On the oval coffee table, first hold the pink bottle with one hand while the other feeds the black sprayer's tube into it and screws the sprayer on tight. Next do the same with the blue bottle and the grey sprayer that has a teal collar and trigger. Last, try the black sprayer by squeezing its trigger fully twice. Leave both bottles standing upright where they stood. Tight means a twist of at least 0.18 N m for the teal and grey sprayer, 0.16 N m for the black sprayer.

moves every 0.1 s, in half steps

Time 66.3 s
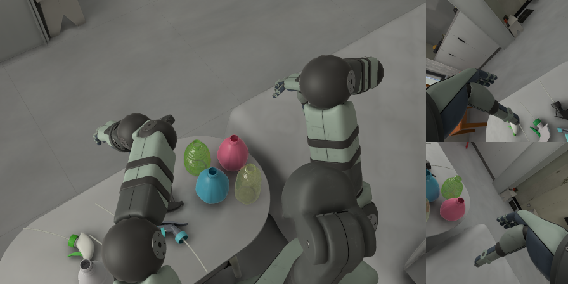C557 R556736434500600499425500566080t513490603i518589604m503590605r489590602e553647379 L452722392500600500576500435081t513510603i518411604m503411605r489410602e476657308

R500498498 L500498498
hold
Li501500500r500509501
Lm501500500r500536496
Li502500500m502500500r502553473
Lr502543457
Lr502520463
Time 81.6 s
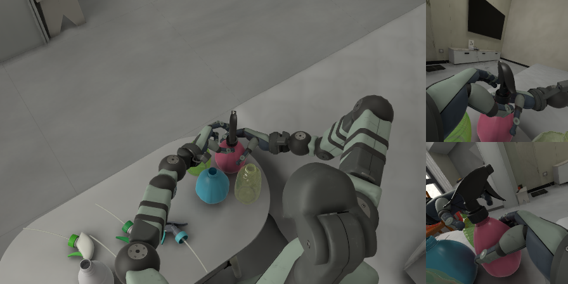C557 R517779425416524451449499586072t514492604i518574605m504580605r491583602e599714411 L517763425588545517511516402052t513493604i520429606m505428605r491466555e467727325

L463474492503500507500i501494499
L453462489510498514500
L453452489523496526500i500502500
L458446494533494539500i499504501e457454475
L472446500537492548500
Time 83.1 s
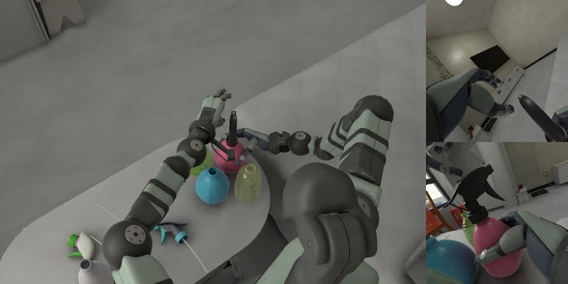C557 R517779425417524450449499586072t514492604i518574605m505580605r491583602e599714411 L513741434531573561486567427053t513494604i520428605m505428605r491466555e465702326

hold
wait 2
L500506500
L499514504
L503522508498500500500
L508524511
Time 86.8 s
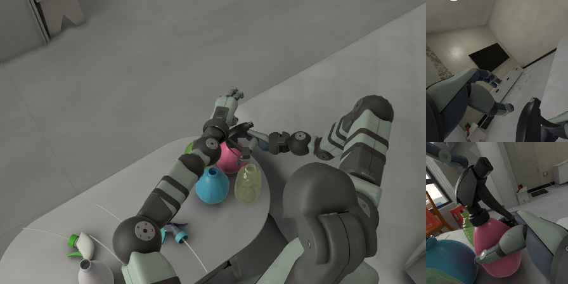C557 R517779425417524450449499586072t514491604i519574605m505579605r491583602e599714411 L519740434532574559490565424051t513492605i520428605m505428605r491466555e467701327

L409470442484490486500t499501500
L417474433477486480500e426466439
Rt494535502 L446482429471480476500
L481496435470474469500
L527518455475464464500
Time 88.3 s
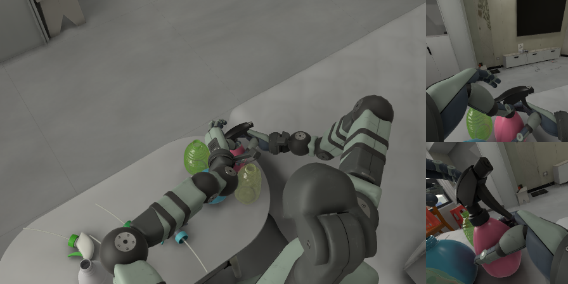C557 R517779425417524450449499586073t514491604i519574605m505579605r491583602e599714411 L517751421543566562564526427052t513493605i520428605m505428605r491466555e463708325

L505506507500502500500t500495500i500505500m500505500
L510516514500504500500i500506500m500505500
L513520518500506500500t500495500i500505500m500505500
L513520518t500496500i500505500m500505500
L512516514500502500500t500496500i500505500m500505500
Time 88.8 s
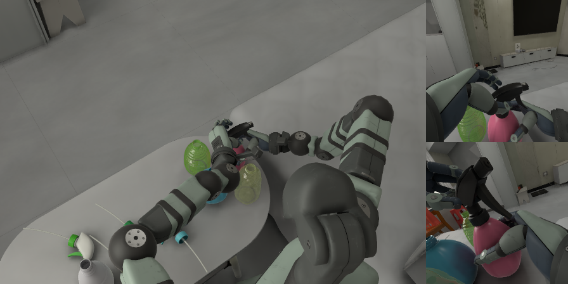C557 R517779425417524450449499586073t514491604i519574605m505579605r491583602e599714411 L520755425545566560561526425038t513487605i520436605m505436605r491466555e466709327

L507510509t500496500i500505500m500505500e511514506
L504504503t500496500i500505500m500505500
Lt500496500i500505500m500505500
Lt500495500i500505500m500505500
Lt500495500i500505500m500505500
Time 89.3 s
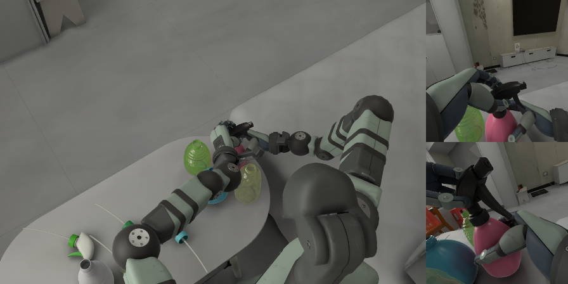C557 R517779425417524450449499586073t514491604i519574605m505579605r491583602e599714411 L520756426545566560561526425024t513481605i520444605m505444606r491466555e468711328

Lt500495500i500505500m500506500
Lt500495500i500505500m500506500
Lt499500500i500505500m500506500
Rt495535502 Lt500498499i499500500m500501499
Lt501482494i498507497m500507496r500500499
L500500498500502500500t504466485i497514494m499514492r500500498
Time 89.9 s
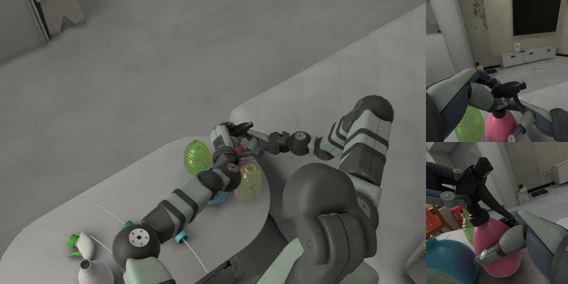C557 R517779425417524450449499586073t514491604i519574605m505579605r491583602e599714411 L520756426546566560561526425015t513476604i519449605m506449605r491466555e468711328

L498500498500512500500t506458477i497520491m498520489
L498498500502520500500t505461478m498520488r500500498
L498498500502524500500i497521490m498520488r500500498
L498496500500526500500r500500498
L498496498500526500500m498519489r500500498
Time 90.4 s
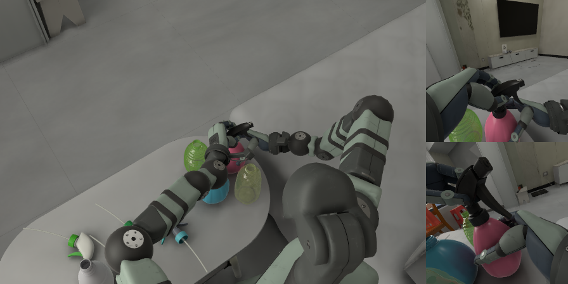C557 R517779425417524450449499586073t514491604i519574605m505579605r491583602e599714411 L520757426556566550545526415012t515475604i520450605m506451604r491466551e465709326

L498498498502526500500
L498498498502526500500t503461477i496520491m499518490r500499498
L498498498500526500500
L498498498500526500500
L498496498500526500500i494519491m500516491r500499498
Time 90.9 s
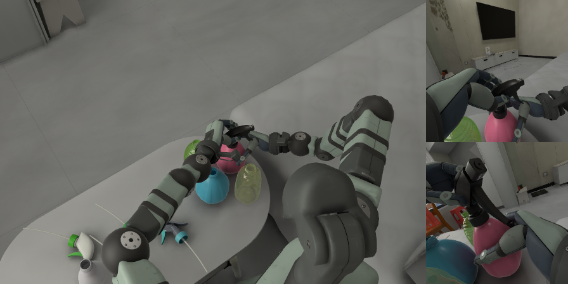C557 R517779425416524451449499586073t514491604i519573605m505579605r491583602e599714411 L520757425567566535524526406011t516475604i523450605m504453604r491465549e463709325

L498496498500526500500
L500496498500526500500
L500496498502526500500
L500496498502524500500
L500496498502520500500t500459476m500514492r500499499
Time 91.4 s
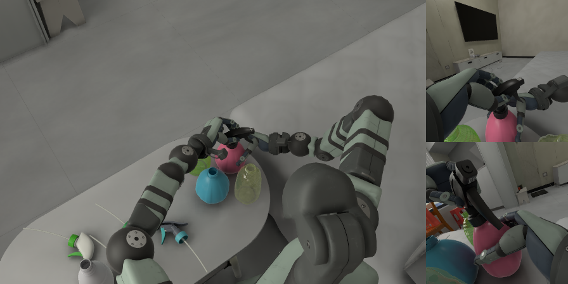C557 R517778425416524451449499586073t514491604i519573605m505579605r491583602e599714411 L520757425573566520503526403011t517476604i524451604m504454603r491464547e465711327

L500496498500514500500
L500496498500510500500
L500496498502510500500
R504506501 L500496498502510500500
L500496498500510500500t498459476i492519491m500513493
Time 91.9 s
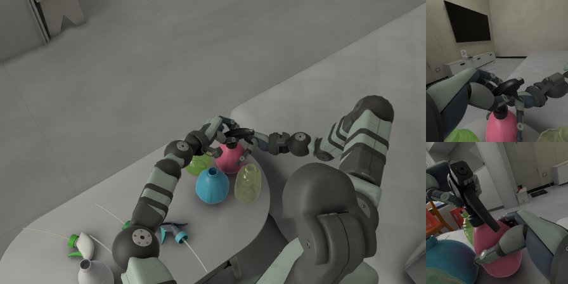C557 R517778425416524451449499586073t514491604i519573605m505579605r491583602e599714411 L520757425574566513494526404011t517476604i524451604m504454603r491463547e467712328

Rt496535502 L500496498500510500500
L500496498502510500500m499512494
L500496498502510500500
L501498496500510500500
L501498496500510500500
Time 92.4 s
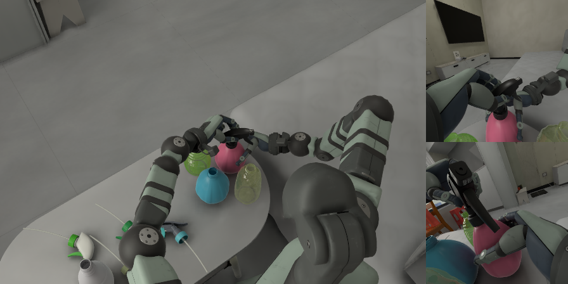C557 R517778425416524451449499586073t515491604i519573605m505579605r491583602e599714411 L520756425575566507486526405011t516476604i520450605m503454604r491463547e470714329

L498498498500510500500t498459476i496520490m501513493
L498498498500514500500
L498498498500514500500
L499500496500510500500t498459476m502514492
hold
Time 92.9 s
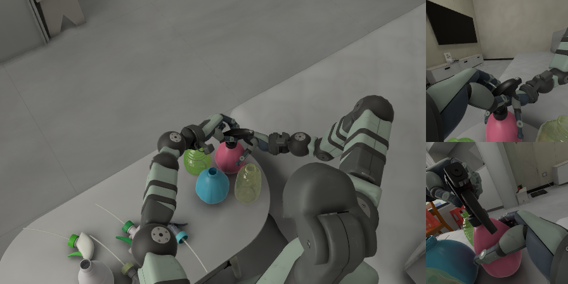C557 R516779425416524451449499586073t515491604i519573605m505579605r491582602e599714411 L520756425576565501478527406011t516476604i520450604m504454603r491463547e476717331

Lm501513493
R500498498500500500500 L500498498500500500500t497459476m499511495
Lt496459476m498510495
hold
Lm501512494
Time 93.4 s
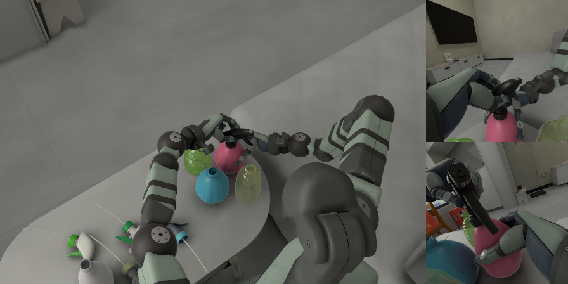C557 R516778425416524452450499587072t514491604i518573605m504579605r491582602e600714410 L520757425576565501478527406011t516476604i520450604m504454604r491463547e476717331

hold
R500498498500500500500 Lt496459476i497519491m499510495
Lt495459476m497509496
hold
Lm499511494
hold
R500498498500500500500
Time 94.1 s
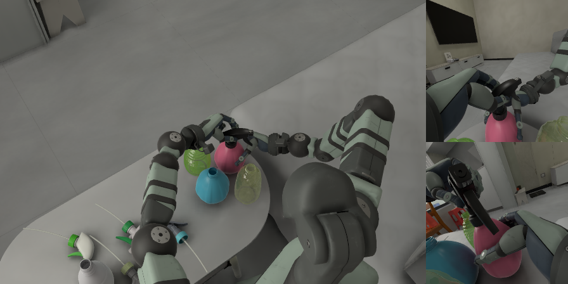C557 R516778425415524453451499587072t514491604i518574605m504579605r491582602e600714410 L520756425576565501478527406011t514475604i517450604m505453604r491463547e476717331

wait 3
Rt497523503i499485499m500492499r500496501 Lt498472488i500514494m499508496
Rt499505501i500496500m500498500r500499500 Lt498493498i500503499m500502499
Rt500499500i500501500m500501500r500501500 L499500496502500500500t499500500i500499500m500499500
L499500496500498500500t499500500
Rt500500499m500501500r500501500 L501498496500496500500t499500500m500499500
